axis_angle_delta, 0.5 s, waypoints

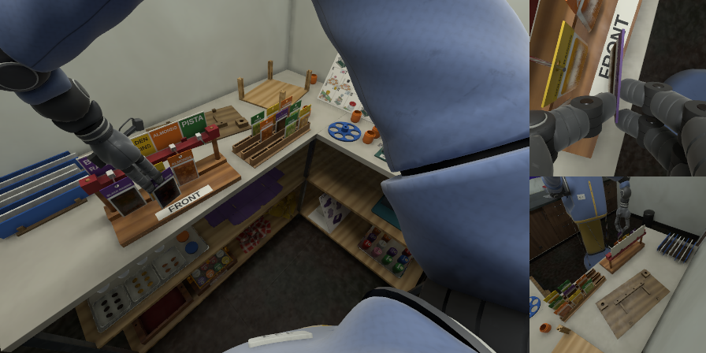R 600 144 195, 10 -18 -98, -81 -58 2, 0, tips 0 -11 176, 15 9 177, -15 8 178. Base. Camera 132 -27 635, 64 -22 -73, -32 -95 0

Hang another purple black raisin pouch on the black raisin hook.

position: -2.1 9.8 -0.4; rotation: 0.09 0.11 0.99 2.0; thumb: 0.0 0.8 -0.4; index: 0.0 -0.5 -0.2; middle: 0.0 -0.6 -0.2
base: 0.0 0.0 0.0
